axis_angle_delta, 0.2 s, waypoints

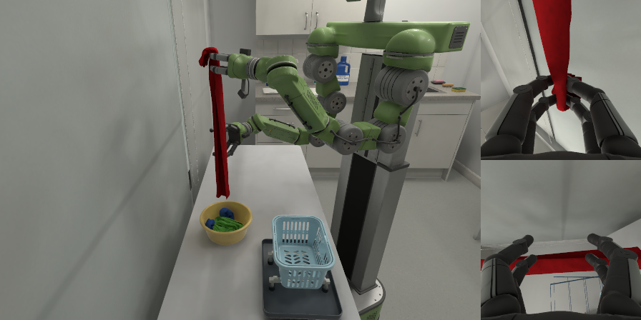R 581 -147 388, 90 43 -3, -4 1 -100, 84, tips 19 -50 147, 18 50 147, -18 50 147, -18 -50 147. L 596 -73 697, 40 -91 3, 90 40 14, 0, tips 18 5 148, 18 -10 147, -18 -9 146, -18 7 148. Base. Camera 904 804 821, -36 -82 -45, -91 41 -2

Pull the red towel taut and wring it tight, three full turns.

right position: -1.1 0.8 -4.6; rotation: 0.96 0.29 0.02 26.0; gripper: 8.5; thumb: 0.0 0.0 0.0; index: 0.0 0.0 0.0; middle: 0.0 0.0 0.0; ring: 0.0 0.0 0.0
left position: -0.8 0.1 0.0; rotation: -0.80 0.36 0.48 7.2; thumb: 0.0 -4.0 -3.2; index: 0.0 5.3 -4.6; middle: 0.0 4.9 -4.2; ring: 0.0 -5.2 -5.0
base: 0.0 0.0 0.0
